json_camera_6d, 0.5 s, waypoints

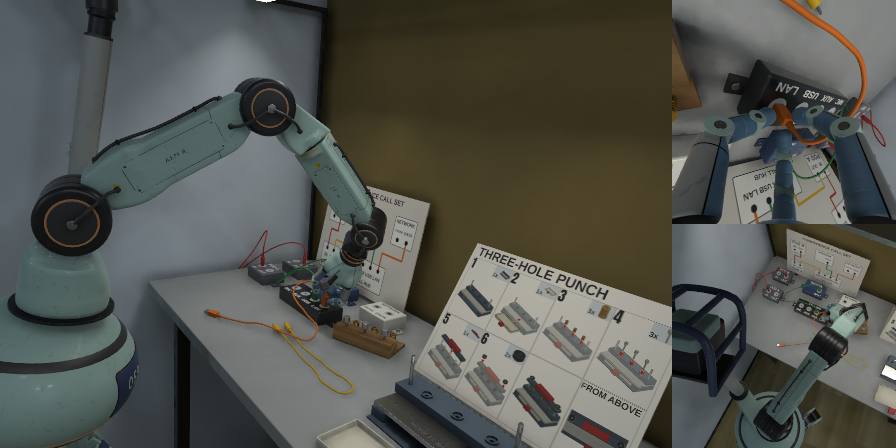R -20 176 1273, -36 67 65, -42 -74 53, 20, tips 0 -18 147, 15 9 147, -15 9 147. Base. Camera 539, 7 -97 -23
{"arm": {"position": [-0.020, 0.176, 1.273], "rotation": [-0.833, 0.079, -0.548, -0.417, -0.740, 0.527], "gripper": 0.020, "thumb": [0.000, -0.018, 0.147], "index": [0.015, 0.009, 0.147], "middle": [-0.015, 0.009, 0.147]}, "base": [0.000, 0.000, 0.000]}

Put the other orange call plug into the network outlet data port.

{"arm": {"position": [-0.005, 0.117, 1.233], "rotation": [-0.889, 0.095, -0.448, -0.364, -0.740, 0.565], "gripper": 0.026, "thumb": [0.000, -0.020, 0.146], "index": [0.019, 0.010, 0.147], "middle": [-0.019, 0.011, 0.146]}, "base": [0.000, 0.000, 0.000]}
